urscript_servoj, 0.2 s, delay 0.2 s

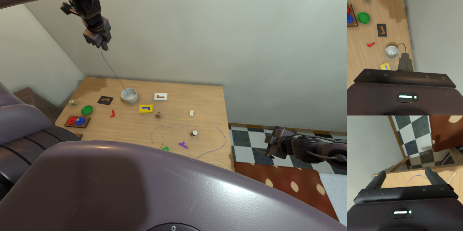R joints 72 94 -98 126 -43 -24 -154, 411 -355 170, 44 3 -90, -90 9 -43, 110. L joints 141 54 -144 86 -76 1 21, 555 502 399, 27 37 -89, 96 -7 26, 0. Torso joints 795. Base. Camera 117 18 728, 46 14 -87, 29 -96 0
servoj([1.2640, 1.6326, -1.7124, 2.1975, -0.7434, -0.4136, -2.6902]) # right
rq_move(0) # right
servoj([2.4691, 0.9505, -2.5069, 1.5041, -1.3343, 0.0207, 0.3631]) # left
rq_move(255) # left
set_torso([0.795])
set_base([0.000, 0.000, 0.0000])

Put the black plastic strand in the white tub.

servoj([1.2628, 1.6354, -1.7138, 2.1995, -0.7403, -0.4146, -2.6924]) # right
servoj([2.1823, 0.9741, -2.2829, 1.4005, -1.2650, -0.0825, 0.1057]) # left
